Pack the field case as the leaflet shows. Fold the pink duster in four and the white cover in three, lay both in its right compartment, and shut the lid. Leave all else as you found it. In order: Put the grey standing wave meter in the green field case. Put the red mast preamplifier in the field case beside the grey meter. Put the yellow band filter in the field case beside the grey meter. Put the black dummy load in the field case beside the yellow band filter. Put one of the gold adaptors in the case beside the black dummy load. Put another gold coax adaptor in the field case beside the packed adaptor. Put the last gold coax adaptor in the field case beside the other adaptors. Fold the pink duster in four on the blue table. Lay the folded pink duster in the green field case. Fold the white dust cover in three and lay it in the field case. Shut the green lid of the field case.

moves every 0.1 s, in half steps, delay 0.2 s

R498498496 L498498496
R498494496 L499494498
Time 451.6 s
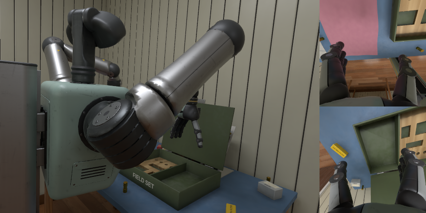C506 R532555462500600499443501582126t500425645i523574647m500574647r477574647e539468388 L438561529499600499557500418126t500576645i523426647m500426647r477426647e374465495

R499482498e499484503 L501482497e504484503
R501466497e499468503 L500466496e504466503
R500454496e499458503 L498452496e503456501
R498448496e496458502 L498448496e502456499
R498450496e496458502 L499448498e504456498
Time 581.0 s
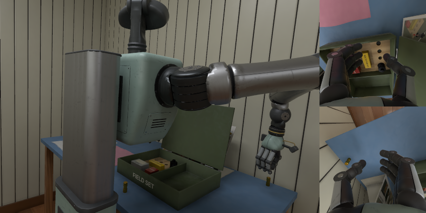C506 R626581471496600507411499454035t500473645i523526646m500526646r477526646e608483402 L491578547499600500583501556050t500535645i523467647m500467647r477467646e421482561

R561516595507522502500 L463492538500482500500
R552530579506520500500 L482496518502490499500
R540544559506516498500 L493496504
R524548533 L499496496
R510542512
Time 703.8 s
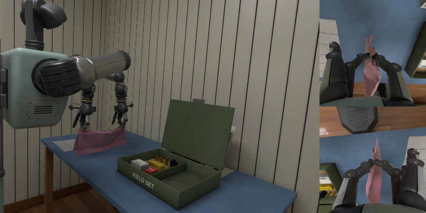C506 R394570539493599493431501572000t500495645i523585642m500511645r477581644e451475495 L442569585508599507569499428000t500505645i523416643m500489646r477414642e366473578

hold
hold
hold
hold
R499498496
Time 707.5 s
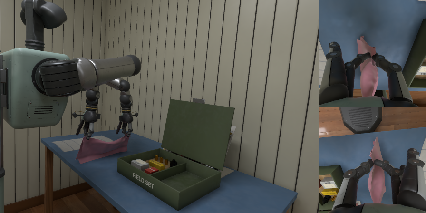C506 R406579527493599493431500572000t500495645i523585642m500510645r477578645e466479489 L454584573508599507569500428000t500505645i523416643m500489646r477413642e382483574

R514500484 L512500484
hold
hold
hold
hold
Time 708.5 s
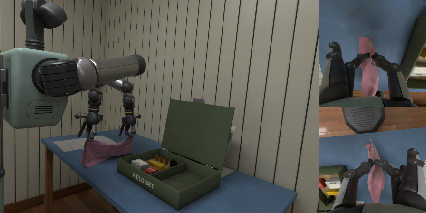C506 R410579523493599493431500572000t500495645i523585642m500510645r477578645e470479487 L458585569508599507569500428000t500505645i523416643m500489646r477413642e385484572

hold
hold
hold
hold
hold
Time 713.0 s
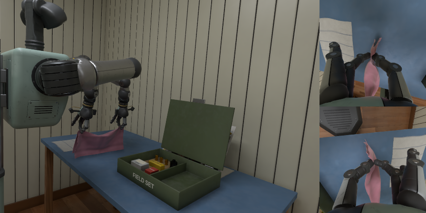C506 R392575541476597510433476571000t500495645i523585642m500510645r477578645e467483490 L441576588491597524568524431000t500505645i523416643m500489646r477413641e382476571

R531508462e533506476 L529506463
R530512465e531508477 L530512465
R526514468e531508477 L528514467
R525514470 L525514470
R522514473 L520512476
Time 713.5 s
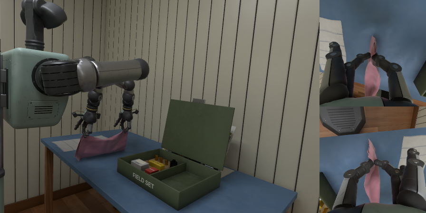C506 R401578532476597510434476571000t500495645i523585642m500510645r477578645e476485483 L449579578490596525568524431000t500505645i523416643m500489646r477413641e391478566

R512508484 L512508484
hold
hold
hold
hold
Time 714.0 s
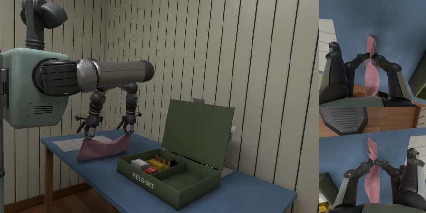C506 R405581528476596510434476571000t500495645i523585642m500510645r477578645e480486481 L453582574490596525568524431000t500505645i523416643m500489646r477413641e394480563

hold
hold
R488494509499500498500 L488492509499500498500
R477490521 L477488521497500497500
R468490527497500497500 L468488527497500497500
R471494529495500495500 L468492527497500497500
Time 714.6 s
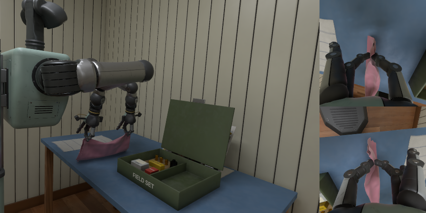C506 R404580529477597510433477571000t500495645i523585642m500510645r477578645e477485483 L452581576491597524568524431000t500505645i523415643m500489646r477413641e391478566

R477504523495500495500 L477504521496500495500
R485516512497500497500 L485516514495500495500
R496526501 L495524504
R505530495499500498500 L503526495
R511526489 L509526487500500500500
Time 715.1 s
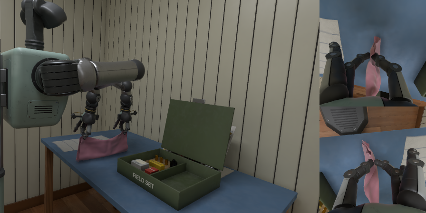C506 R397582536480598506433482572000t500495645i523585642m500510645r477578645e468487490 L446582582495598520569518430000t500505645i523415643m500489646r477413641e384480571

R510522485 L510522485
R507514488e503502497 L507512488
Re501496498
L499498498
hold
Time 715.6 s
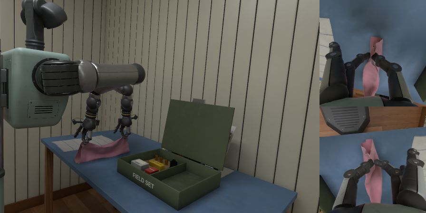C506 R400588533481598505432483572000t500495645i523585642m500510645r477578645e469488489 L448588580495598520569518430000t500505645i523415643m500489646r477413641e386483570

hold
L499498498
hold
hold
R498480499503500503500 L498480499505500503500
R498462499506500507500 L498462499508500506500
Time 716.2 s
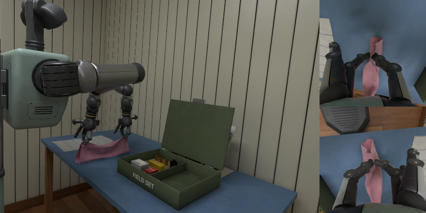C506 R400588534481598506432483572000t500495645i523585642m500510645r477578645e469488489 L448588580495598520569518430000t500505645i523415643m500489646r477413641e386483571

R499454496509502510500 L499452496508500508500
R502456493511502509500 L502456493508500508500e527466470
R509472487 L510474485506500507500e534472464
R518494481502500501500i500501499 L517494479e533492470
R520508476 L518508476
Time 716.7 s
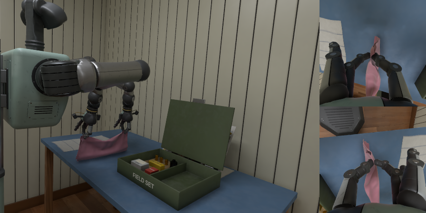C506 R400578533474596513435473571000t500495645i523585642m500510645r477578645e476485483 L449579579489596526568526431000t500505645i523415643m500489646r477413641e391475565

R520512476498500501500i500499500 L519512478
R520516476498500499500i500498501 L520516476499500498500
R520518476i500496502 L520518474
R518520476497500497500i500496502 L518518476497500497500
R515516479 L518514481
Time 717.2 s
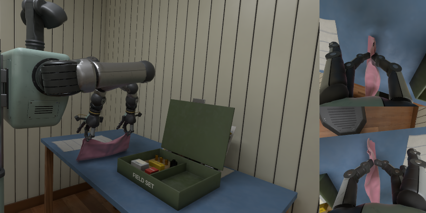C506 R406582527475596512434474571000t500495645i523584643m500510645r477578645e482487479 L454583573489596526568526431000t500505645i523415643m500489646r477413641e397478560

R509510487i500497501 L509508487
L500502494499500498500
Ri500498501
Ri500498501
hold
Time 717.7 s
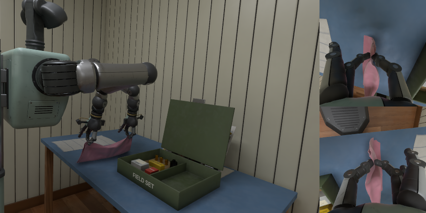C506 R409584524476596511434476571000t500495645i523579645m500510645r477578645e483488477 L457585571491596525568524431000t500505645i523415643m500489646r477413641e398480560

hold
R489486507 L491486507501500502500
R482474517502500501500 L482472517503500503500
R475472523503500503500 L473468524503500503500
R470474527503500503500 L470472525503500503500
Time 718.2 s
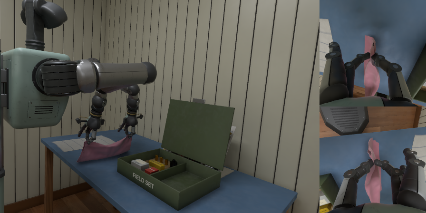C506 R407582526475596511434475571000t500495645i523578645m500510645r477578645e482487479 L455582573490596526568525431000t500505645i523415643m500489646r477413641e397478560

R471480529e478486518 L471480529
R471488529 L471488529
R474494526 L472492528
R475496523 L475494523
R485498512 L484496511
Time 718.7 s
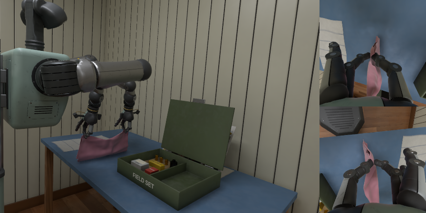C506 R399578534474596512435473571000t500494645i523578645m500510645r477578645e475485484 L447578581489596527568527431000t500505645i523415643m500489646r477413641e390474565

R494498502
R499498496502500501500
R501498496
hold
R499498498
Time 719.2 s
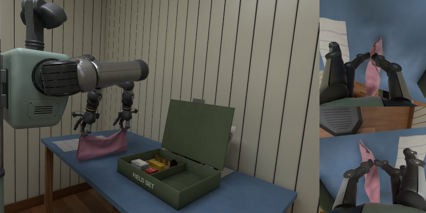C506 R397577536473596513435472571000t500494645i523578645m500510645r477578645e474485485 L446577582489596527568527432000t500505645i523415643m500489646r477413641e388474566

hold
hold
hold
hold
hold
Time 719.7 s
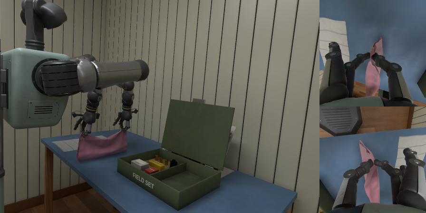C506 R397577536473596513435472571000t500494645i523578645m500510645r477578645e474485485 L446577582488596527568527432000t500505645i523415643m500489646r477413641e388474566

hold
hold
hold
hold
hold
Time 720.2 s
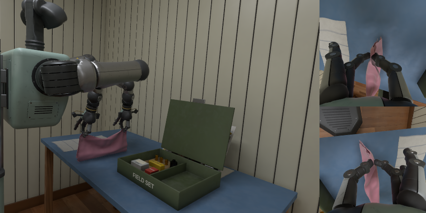C506 R397577536473596513435472571000t500494645i523578645m500510645r477578645e474485485 L446577582488596527568527432000t500505645i523415643m500489646r477413641e388474566

hold
hold
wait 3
R493502504500504500500 L499502496502504499500
R486504510500508500500 L501504496502508499500
R483506515499510498500 L501504496500510500500
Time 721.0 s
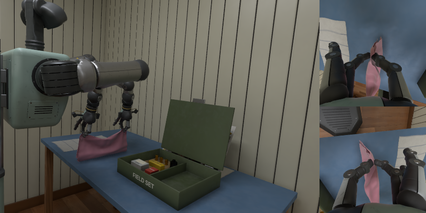C506 R397578536473595513436472571000t500494645i523578645m500510645r477578645e474486486 L446578582489596527567527431000t500505645i523415642m500489646r477413641e388474566

R485504514500510500500 L501504496500510500500
R491502507500506500500 L499502496500506500500
R498502501 L501500496
R501510496 L501506496
R502518493 L503518495
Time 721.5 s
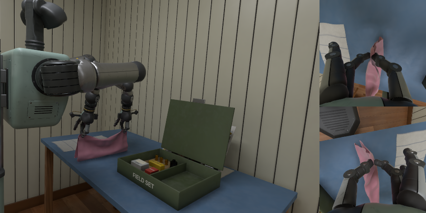C506 R394579540475596514440473575000t500494645i523578645m500510645r477578645e470487488 L446579582491596528562528427000t500505645i523415642m500489646r477413641e388474566

R504522493 L503522495
R506522492 L504520493
R512516484 L509514487
R520510476499498498500 L514508482499498498500
R525506470499496498500e521498484 L518504476499496498500
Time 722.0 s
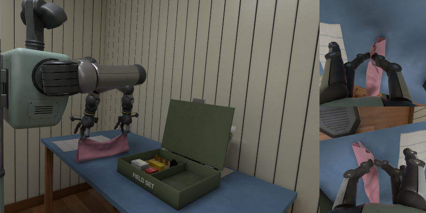C506 R396585538475596514440473575000t500494645i523578645m500510645r477578645e472491488 L447584581490596528562527427000t500505645i523415642m500489646r477413641e391478566

R525504470498494499500e524492481 L520504476498496499500
R527506470 L520506476498496499500
R526510468498496499500 L518510476499496498500
R526512468498496499500 L519512478499496498500
R524512473498496499500 L517512479498496499500
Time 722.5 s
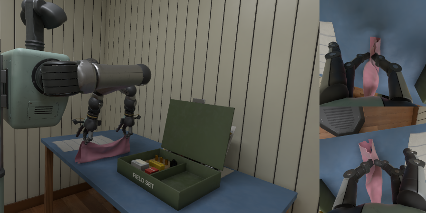C506 R403587530476596512437475573000t500494645i523578645m500510645r477578645e478490483 L453586575491596526565525429000t500505645i523415642m500489646r477413641e395480562

R512508484 L511506487
R502502493
hold
hold
hold
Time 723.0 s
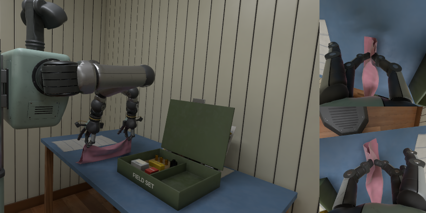C506 R406589526476596510435476572000t500494645i523578645m500510645r477578645e481491480 L455588572491596525567524430000t500505645i523414642m500489646r477413641e398482561

hold
hold
hold
hold
R501502496 L499500496
R511512487 L509510487
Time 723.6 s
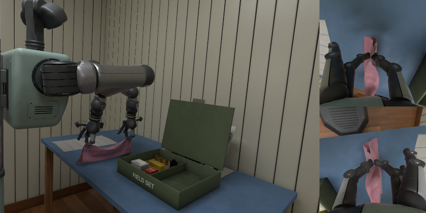C506 R406589526476596510435476572000t500494645i523578645m500510645r477578645e481491480 L455588572491596525567524430000t500505645i523414642m500489646r477413641e398482561

R520524476 L518524476
R528534467502498499500 L527534470500498500500
R532540464e524520475 L530540467
R529542469e521518478 L526542468
R524544473e518524481 L520542474
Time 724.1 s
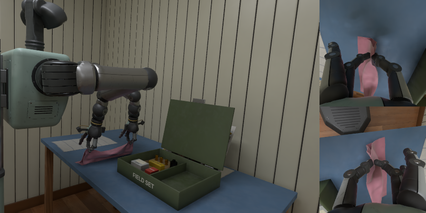C506 R412596520476596511435476572000t500494645i523578645m500510645r477578645e486495476 L461596567491597524567524430000t500505645i523414642m500489646r477413641e404489556

R517544479e516530483 L515544479
R514546482 L514546482
R513540486 L512540484
R511532487 L509532489
R506518492 L504518493
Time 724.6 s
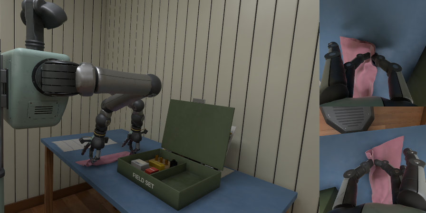C506 R417608515476596511435476572000t500494645i523578645m500510645r477578645e489502472 L466608561491597524567524430000t500505645i523414642m500489646r477413641e410499549

hold
hold
L496498499
hold
R498500499
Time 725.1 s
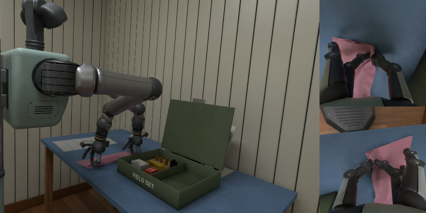C506 R418611514476596511435476572000t500494645i523578645m500510645r477578645e490504471 L467610560491597525567524430000t500505645i523414642m500489646r477413641e411501547

hold
R499498498t500525484i500502499m500464476r500502499 L499498498t500475483i500496497m500540472r500496497
R501498496498500499500t500503495i500512494m500486492r500511494 L501498496t500497495m500517490
R504498493497500497500t500477501i500519488m500516501r500517490 L504498493497500497500t500523500i500489492m500486499r500489492
R506498492495500495500t500472501i500516490m500527502r500519488 L506498490495500495500t500528501i500482486m500474501
R506498490492500494500t500467500i500513491m500531502r500515489 L504496493494500493500t500535501m500468502
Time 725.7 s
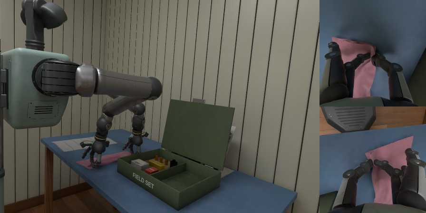C506 R419611513477597510434477572002t500490644i523588640m500509644r477587640e490504471 L468610559492597524567523430001t500509644i523413641m500490645r477411640e411501547

R506498490492500492500t500477500i500509493m500518501r500509493 L504494493493500491500t500521500i500490491m500481501
R506498490494500493500t500481499i500506495r500505496 L504496493492500492500t500513500i500496496m500493500r500496496
R508498490494498493500t500486499m500501500 L508496490492500494500t500505500i500497497r500496496
R506494492492498492500 L504492493492500494500t500501500i500498498m500501500
R503488495492500492500t500501501 L501486496492502492500t500499500r500498498
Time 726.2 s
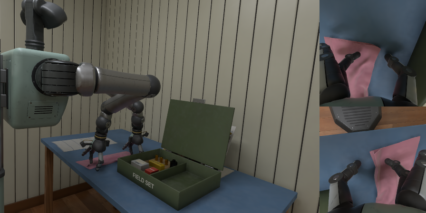C506 R421610511483598503433486573062t500458644i523602629m500537647r477603629e488501474 L470610557498598517569514429060t500540645i523401632m500462647r477403634e408500551

R494476502492500492500t500506501 L496476501491502490500
R491466507489498491500 L489464507491500490500
R493462506491492490500e469462529 L481460514492494492500i500497498r500496497
R503466503495484491500 L470464519492484494500
R518472499498474492500 L454474521491472498500i500496496r500495496
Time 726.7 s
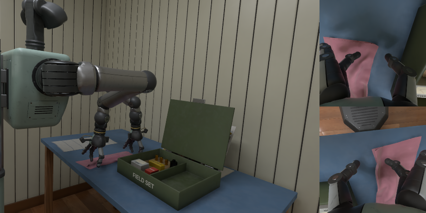C506 R421604511491599495430497571060t500460645i523603629m500537647r477603629e481495480 L469603558506599510570503429058t500539645i523402633m500463647r477404635e400494561

R532478497503460495500 L440478525492460502500r500496496
R541482499505450496500 L431484521493450504500r500496497
R543484505507446496500 L426484516493446504500
R543484513507446496500 L426486510493446504500e447496535
R540486518507446496500 L429486505493446504500
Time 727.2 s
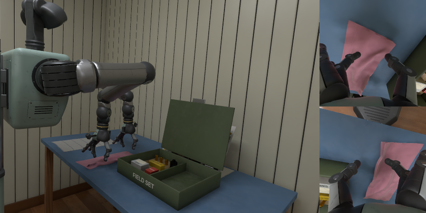C506 R430598512498600496408500540059t500461645i523603629m500537647r477603629e482486478 L453598564503600504592499461058t500539645i523398629m500463647r477399631e385492573

R538488525508444498500e503472489 L433488498490446503500
R535492530508444500500e500478492 L439492490490446503500
R530494533508446500500 L446496484492446500500
R528498536508446500500 L451500478492444500500
R523502537509444502500 L458502476492444500500
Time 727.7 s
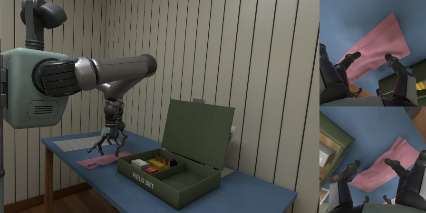C506 R440596520500600502401500489059t500461645i523603629m500537647r477603629e483479475 L435595563501600498599499511058t500539645i523398629m500463647r477397629e369493581

R517504539509444502500 L463504473491444498500
R511504539507448502500 L472504472493448498500
R504504538507450502500e489498511 L478504471493450498500
R501502533505456503500e489498511 L483504476495458497500
R499500525505466503500e492500508 L489502482495468497500
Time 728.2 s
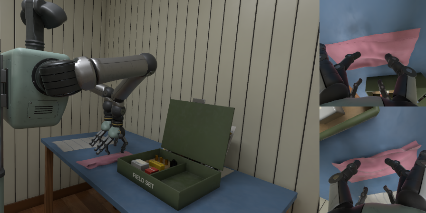C506 R444597531495600508418500443059t500461645i523603629m500537647r477603629e482479476 L427597556506600492581500558058t500539645i523398629m500463647r477397629e358499585

R499500513503480503500e495502505 L494500487497480497500
R501500504502492501500
L501498498500498500500
L501498498
R499498496500500500500
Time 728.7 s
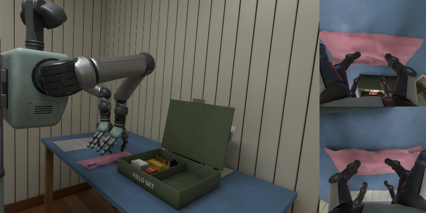C506 R444598535492599509429500429059t500461645i523603629m500537647r477603629e481478477 L425597554509599491570500571058t500539645i523398629m500463647r477397629e355500586

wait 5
L501498498
hold
hold
hold
R496520499502502501500 L501518496499502498500
R492540500502504501500 L503536495497504497500
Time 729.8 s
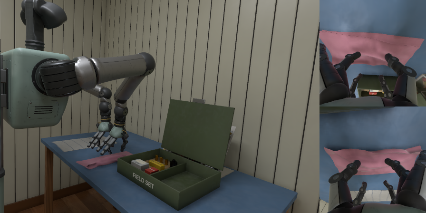C506 R444598535491599509429500429059t500461645i523603629m500537647r477603629e481478477 L425597553509599491571500571058t500539645i523398629m500463647r477397629e355500586

R492546500502504501500 L503544495497504497500e508520498
R493542504505504503500 L503542495e508518498
R494538500 L500536494499502498500
R497530497 L500530494
R499520498 L499520498
